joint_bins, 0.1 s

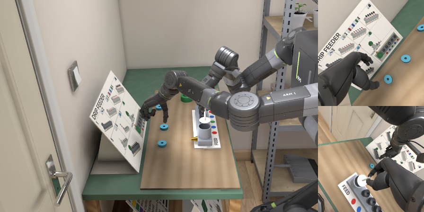R joints 45 16 -36 122 29 -109 31, 436 -59 178, 0 -1 -100, 93 37 0, 0, tips 15 36 124, 16 54 125, 7 45 62, -10 42 56, -22 42 51. L joints 83 5 -80 59 57 -61 35, 636 -53 146, 0 0 -100, -92 39 0, 62, tips 15 -8 125, 24 -85 126, 6 -85 125, -10 -40 66, -21 -39 60. Torso joints 299. Base. Camera 565 1095 843, 4 -87 -49, -100 -1 -7

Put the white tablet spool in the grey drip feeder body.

127 128 128 128 127 129 128 0 128 128 128 128 128 128 128 128 128 128 128 128 128 128 128 128 128 128 128 128 128 128 165 128 128 128 128 128 128 128 128 128 128 128 128 128 128 128 128 128 128 128
